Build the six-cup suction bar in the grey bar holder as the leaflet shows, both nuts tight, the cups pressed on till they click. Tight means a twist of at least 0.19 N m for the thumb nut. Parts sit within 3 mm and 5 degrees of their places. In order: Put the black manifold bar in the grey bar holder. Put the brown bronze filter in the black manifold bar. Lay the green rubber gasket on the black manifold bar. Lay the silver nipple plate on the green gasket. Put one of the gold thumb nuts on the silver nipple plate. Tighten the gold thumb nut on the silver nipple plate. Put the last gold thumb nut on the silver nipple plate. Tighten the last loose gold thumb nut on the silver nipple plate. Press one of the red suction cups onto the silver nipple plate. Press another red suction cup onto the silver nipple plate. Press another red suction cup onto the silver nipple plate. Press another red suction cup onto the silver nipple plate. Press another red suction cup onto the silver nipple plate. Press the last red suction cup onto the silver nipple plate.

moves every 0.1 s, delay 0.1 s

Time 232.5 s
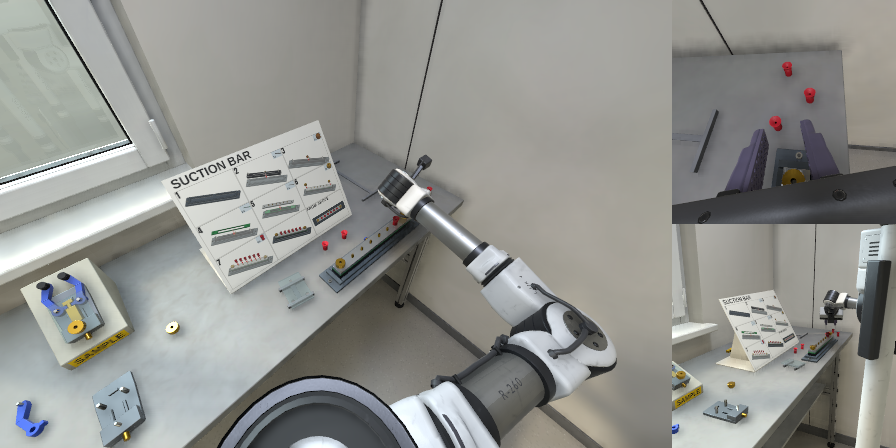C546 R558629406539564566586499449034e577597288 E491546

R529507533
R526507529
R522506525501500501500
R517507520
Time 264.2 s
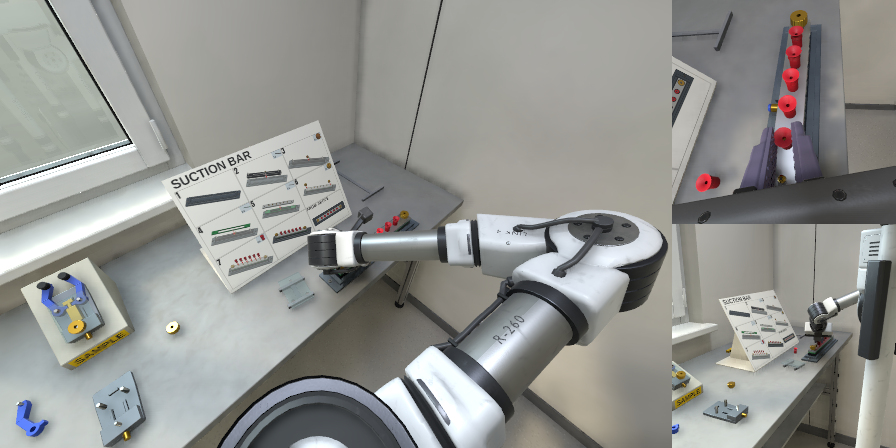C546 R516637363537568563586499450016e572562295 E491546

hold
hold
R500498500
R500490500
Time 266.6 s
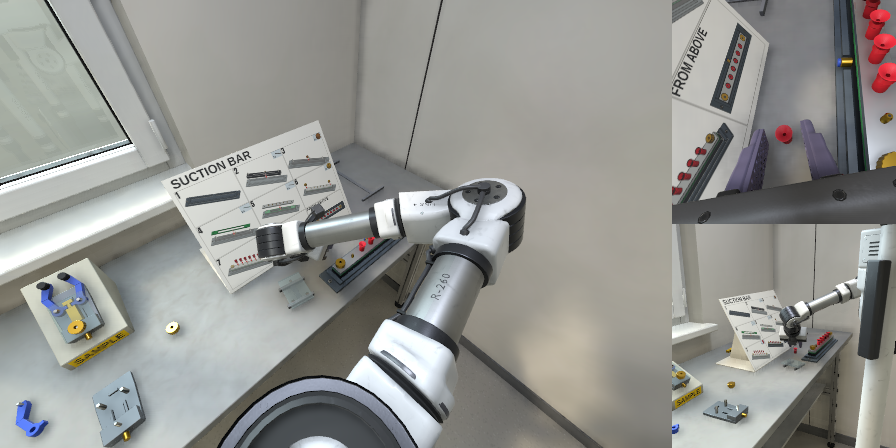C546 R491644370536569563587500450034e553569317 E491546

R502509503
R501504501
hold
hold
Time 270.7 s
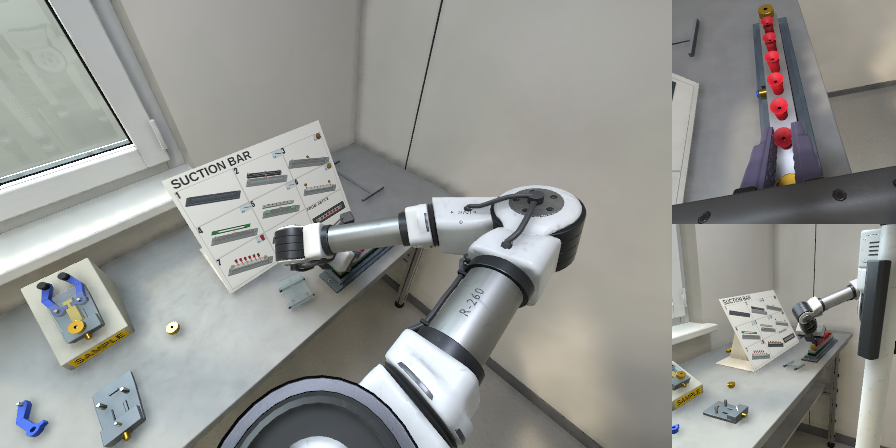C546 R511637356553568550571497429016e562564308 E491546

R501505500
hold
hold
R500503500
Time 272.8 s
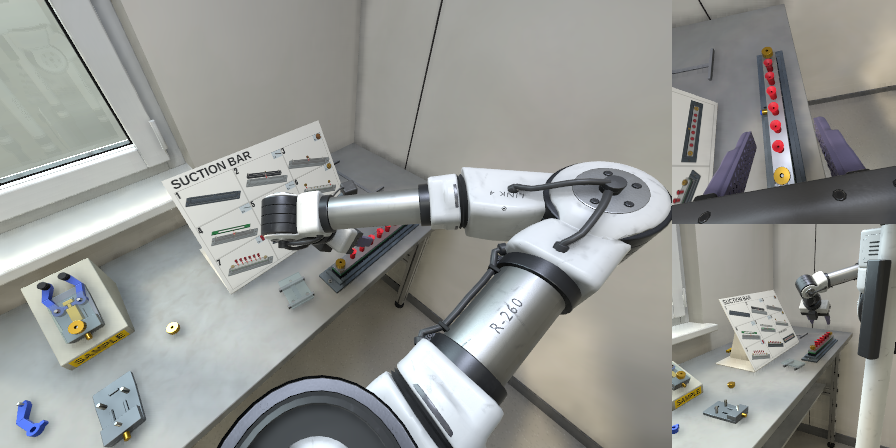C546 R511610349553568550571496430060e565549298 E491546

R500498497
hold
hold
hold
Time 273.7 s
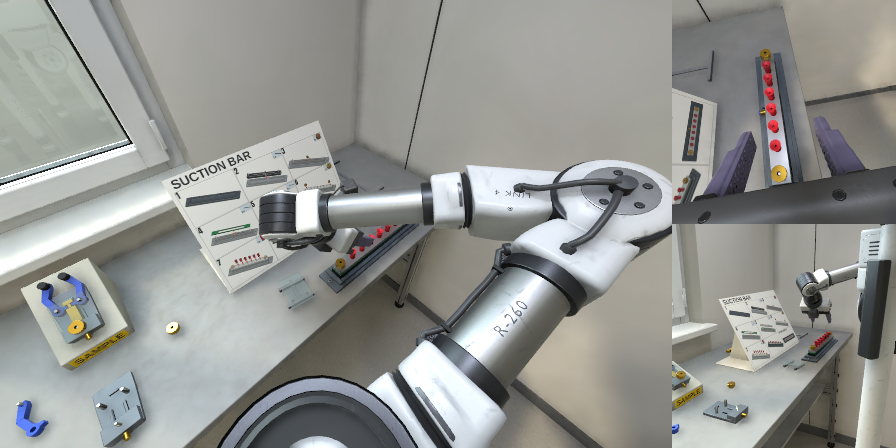C546 R511610348553568550571496430060e565549298 E491546

done
